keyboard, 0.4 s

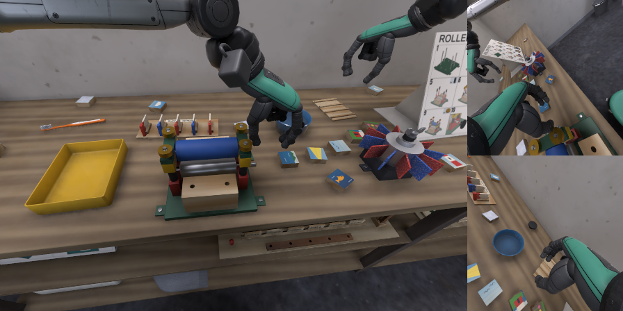R 326 202 498, -1 100 0, -53 -1 85, 38, tips 15 21 124, 24 73 126, 6 73 125, -10 40 66, -21 39 60. L 76 242 279, -1 100 0, -99 -1 -12, 38, tips 12 -22 124, 23 -75 126, 7 -74 125, -10 -40 66, -22 -39 59. Base. Head -7 36. Camera 392, 1 71 70, 100 -2 0

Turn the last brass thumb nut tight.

L> a25 s11 thumb -1 2 0
